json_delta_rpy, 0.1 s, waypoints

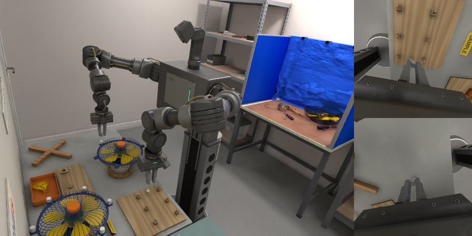R 428 -262 96, 0 0 -100, -97 24 0, 14. L 437 211 105, 0 0 -100, 97 -24 0, 14. Base. Camera 927 823 768, -63 -65 -42, -75 66 11

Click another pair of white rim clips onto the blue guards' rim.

{"right": {"position": {"x": -9.1, "y": 26.3, "z": 57.1}, "rotation": {"roll": 0.0, "pitch": 0.2, "yaw": -4.6}, "grip": 0.00}, "left": {"position": {"x": 17.4, "y": -30.5, "z": 53.2}, "rotation": {"roll": 0.0, "pitch": 0.1, "yaw": -4.6}, "grip": 0.00}}
